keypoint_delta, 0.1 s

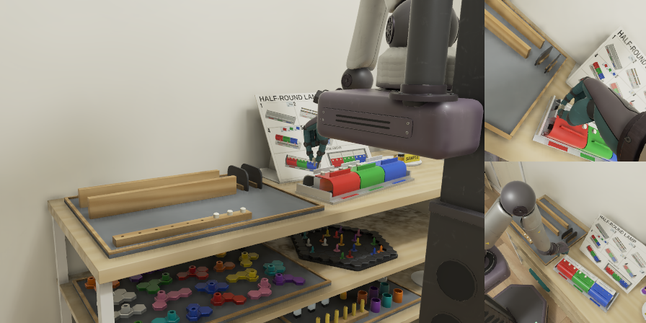R 201 250 1184, 0 100 -1, -60 0 80, 1, tips 15 35 125, 16 58 126, 7 44 64, -10 41 57, -22 41 52. Base. Camera 369, 0 22 98, 100 -1 0

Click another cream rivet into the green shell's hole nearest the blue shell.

R557500547498500504503500496t501508498i501491497m500500500r500500500l500500500 B500500500
